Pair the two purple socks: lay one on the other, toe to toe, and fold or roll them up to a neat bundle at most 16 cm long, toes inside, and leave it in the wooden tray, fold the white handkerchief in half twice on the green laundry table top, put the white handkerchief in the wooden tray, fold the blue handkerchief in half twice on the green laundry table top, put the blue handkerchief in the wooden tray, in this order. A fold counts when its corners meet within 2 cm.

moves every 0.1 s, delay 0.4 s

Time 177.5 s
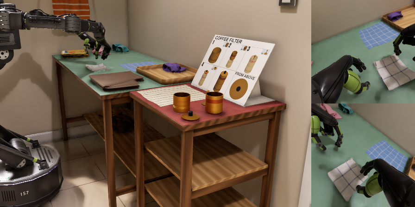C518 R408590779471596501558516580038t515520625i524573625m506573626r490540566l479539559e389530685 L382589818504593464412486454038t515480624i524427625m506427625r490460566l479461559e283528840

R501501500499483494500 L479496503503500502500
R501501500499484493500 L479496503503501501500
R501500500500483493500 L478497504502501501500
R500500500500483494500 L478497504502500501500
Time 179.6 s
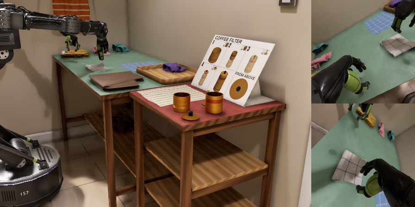C518 R411592779511599488479514597038t515520625i524573625m506573626r490540566l479539559e386532693 L350585826497597476412486454038t515480624i524427625m506427625r490460566l479461559e255524843

hold
R499513501 L500499499
R499526503
R499526502
R500518501
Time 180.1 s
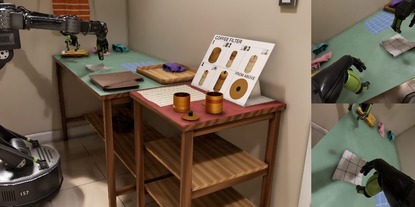C518 R411592779511599488479514597038t515520625i524573625m506573626r490540566l479539559e386532693 L350585825497597476412486454038t515480624i524427625m506427625r490460566l479461559e255524843

R500514500
R499511499
R499509499
R498509498500501500500
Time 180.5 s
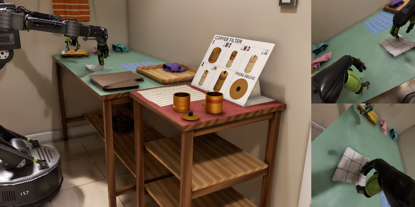C518 R411602781510599488479514597038t515520625i524573625m506573626r490540566l479539559e385537695 L350585826497597476412486454038t515480624i524427625m506427625r490460566l479461559e255524843

R492505495500507500500
R485502490500514501500
R481502487501517502500
R480502487500518502500i501502501e508490482
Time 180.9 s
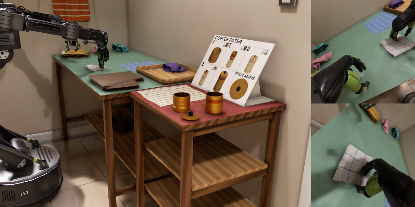C518 R411607781510599488479514597038t515520625i524573625m506573626r490540566l479539559e383541697 L350585825497597476412486454038t515480624i524427625m506427625r490460566l479461559e255524843

R480501487500518502500
R480502487500518502500m500501500
R480502488500518502500
R480502487500518502500i501501500
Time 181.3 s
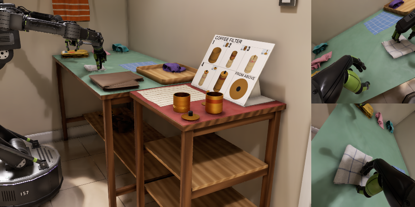C518 R404607777506599488502512599038t515520625i523572625m506573625r490540566l479539559e387538688 L350585825497597476412486454038t515480624i524427625m506427625r490460566l479461559e255524843

R481502487500518503500
R481502487499517503500m500499500
R480502487499517502500e501499495
R480502487500518502500
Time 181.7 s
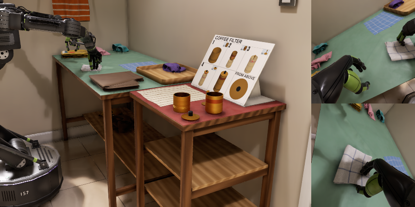C518 R397607774501599488525511596039t515520625i524574626m506574625r490540566l479539559e389536683 L350585826497597476412486454038t515480624i524427625m506427625r490460566l479461559e255524843

R480502487500518502500
R480502487500518502500
R480502487500518502500
R481501487499518503500i499500500
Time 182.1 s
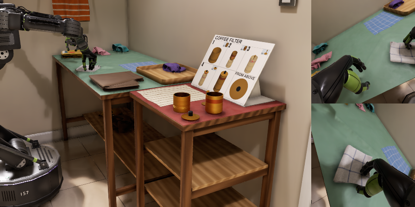C518 R388607769495599490548511587039t515520625i524574625m506574625r490540566l479539559e389535680 L350585825497597476412486454038t515480624i524427625m506427625r490460566l479461559e255524843

R481501487499518503500
R481501488500518502500
R480502487500518502500e497507506
R481501488500517502500i500499500
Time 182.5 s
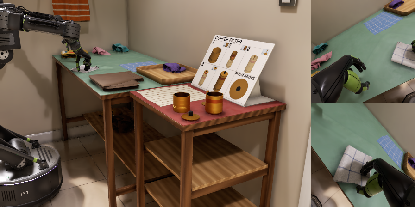C518 R379607764490599494572512569039t515520625i524574625m506573625r490540566l479539559e389539678 L350585825497597476412486454038t515480624i524427625m506427625r490460566l479461559e255524843

R488501492500510502500
R495501496500504501500m500501501
hold
Ri501500500
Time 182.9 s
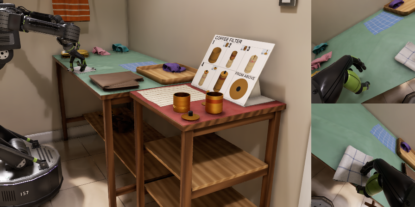C518 R371607760486599498587513548039t515520625i523574625m506573625r490540566l479539559e388542680 L350585825497597476412486454038t515480624i524427625m506427625r490460566l479461559e255524843

R498502497499500500500
R495504495502500494500
R491506493506500488500
R489507492507500486500i499500500
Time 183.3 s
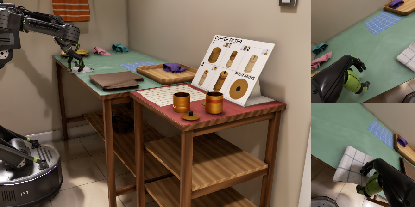C518 R370607760486599499588513545039t515520625i524573625m506573625r490540566l479539559e388543680 L350585825497597476412486454038t515480624i524427625m506427625r490460566l479461559e255524843

R490507493508500486500m499501501
R490508494508500485500e494513508
R491508494508501485500e493514510
R491508494507501485500m500497500e492516510
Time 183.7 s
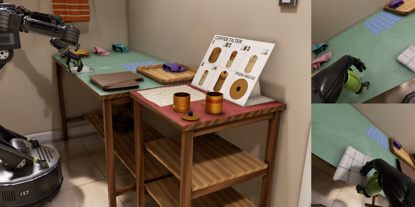C518 R368608759501600506589496546039t515520625i524574625m507574625r490540566l479539559e387546681 L350585825497597476412486454038t515480624i524427625m506427625r490460566l479461559e255524843

R492508494507500486500m500495500e491516510
R493508494508500486500m500494500
R493508495508500485500m500493499e488522506
R493507495508500485500m500491499e486526502
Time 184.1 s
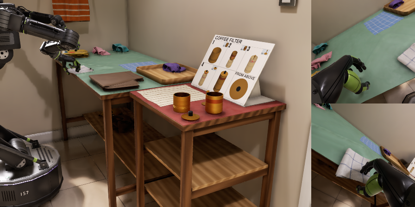C518 R366610757525595518585470543041t515520625i523574625m506578626r490540566l479539559e384552685 L350585826497597476412486454038t515480624i524427625m506427625r490460566l479461559e255524843

R494507495508500486500i501500500m500491498e484528499
R494507496508500486500m500491498e484527497
R495507496507500486500e484524497
R497505497505500491500i500499500m500492498e490515498
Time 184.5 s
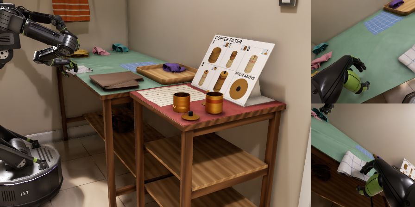C518 R364612756546584529575446539041t515520625i523574625m506577626r490540566l479539559e379560687 L350585825497597476412486454038t515480624i524427625m506427625r490460566l479461559e255524843

Rm500492498
R499501498m499492498
R499501498
Rm499492498
